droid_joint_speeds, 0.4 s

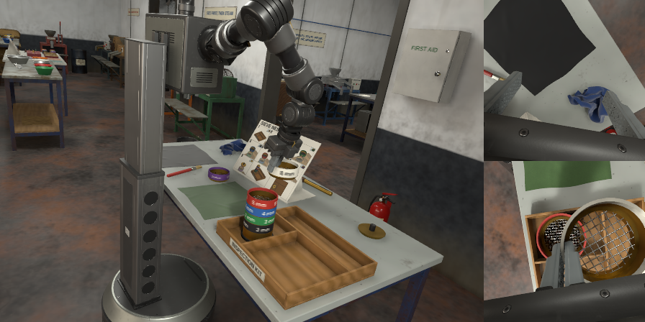R joints 51 120 -100 121 -43 15 -1, 98 -551 270, 1 34 -94, 100 -3 0, 4. L joints 111 65 -122 144 -75 -5 105, 319 379 323, 0 0 -100, 87 50 0, 110. Torso joints 935. Base. Camera -649 -1288 654, 60 72 -34, 79 -60 12

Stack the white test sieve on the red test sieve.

[0.07, 0.05, -0.44, -0.02, 0.18, -0.11, -0.44, 1.00, -0.01, -0.01, 0.00, 0.00, 0.00, 0.00, 0.01, 0.00, 0.001, 0.000, 0.000, 0.000]
